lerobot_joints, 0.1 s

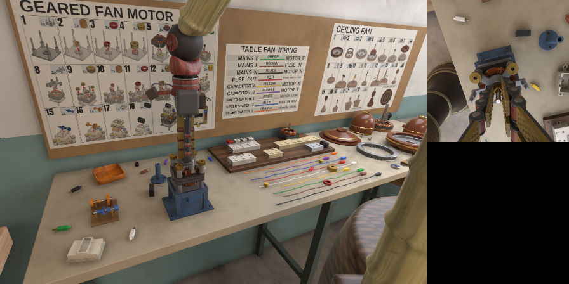R joints -50 16 34 89 0 41 127, 392 433 169, 0 -1 -100, 97 23 -1, 12. Torso joints 273. Camera -174 368 459, 91 -1 -41, 1 -100 4
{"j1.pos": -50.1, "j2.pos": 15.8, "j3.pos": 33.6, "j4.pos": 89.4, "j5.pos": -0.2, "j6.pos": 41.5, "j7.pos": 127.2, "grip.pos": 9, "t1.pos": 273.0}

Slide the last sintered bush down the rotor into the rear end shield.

{"j1.pos": -50.1, "j2.pos": 15.9, "j3.pos": 33.7, "j4.pos": 89.3, "j5.pos": -0.2, "j6.pos": 41.3, "j7.pos": 129.5, "grip.pos": 0, "t1.pos": 273.0}
